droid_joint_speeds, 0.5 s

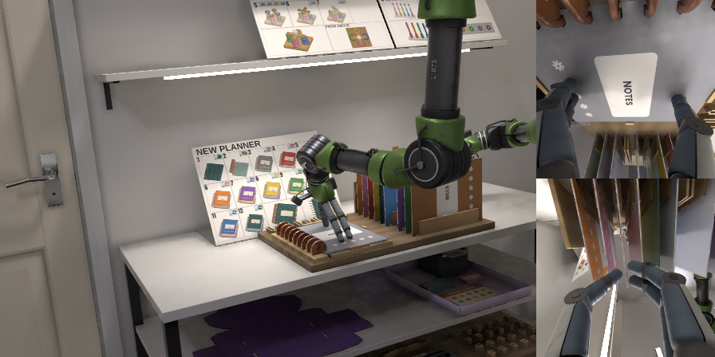R joints 25 17 63 -97 75 -15, 573 -205 945, -3 98 -21, -100 -3 2, 7, tips 0 -13 146, 12 11 147, -12 11 146. L joints 14 -3 97 30 -66 153, 486 240 832, -8 -25 -96, 98 -21 -3, 126, tips 0 75 145, 12 -73 146, -12 -74 146. Torso joints 696. Base. Camera -796 1016 1295, 89 -41 -21, -43 -90 -8

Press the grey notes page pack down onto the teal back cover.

[-0.01, 0.02, -0.02, 0.00, -0.01, 0.00, 0.94, 0.000, 0.000, 0.000, 0.000, 0.000, 0.000, 0.000, 0.000, 0.000, 0.00, 0.03, -0.13, 0.03, 0.09, -0.06, 0.00, 0.000, 0.000, 0.000, 0.000, 0.000, 0.000, 0.000, 0.000, 0.000, -0.002, 0.000, 0.000, 0.000]
